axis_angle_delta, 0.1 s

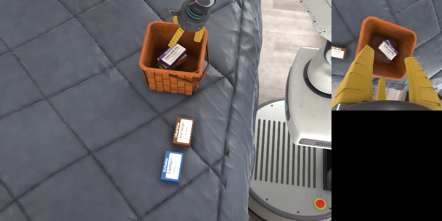R 522 -98 865, 31 -7 -95, 47 -85 21, 79. Camera 400 736 1994, 10 -44 -89, -99 -16 -4

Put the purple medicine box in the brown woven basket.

position: -2.5 0.6 2.1; rotation: 0.12 0.99 -0.04 0.4; gripper: 7.8
